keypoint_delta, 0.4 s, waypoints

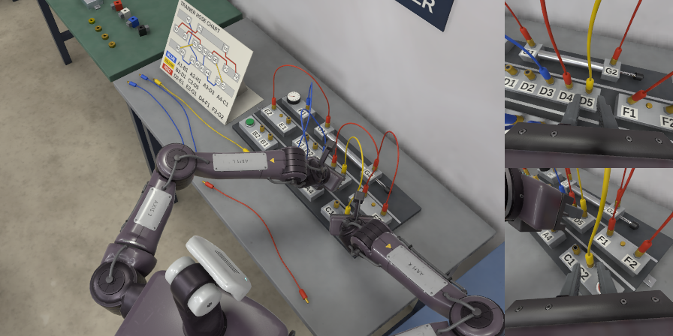R 218 1241 743, 6 70 71, 100 0 -8, 26. L 200 1241 889, 49 71 50, 71 1 -70, 26. Base. Camera 1333, -3 80 59, 100 4 0

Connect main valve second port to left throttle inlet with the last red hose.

R480475484498543446498537454 L453487479456542468472527479 B500500500
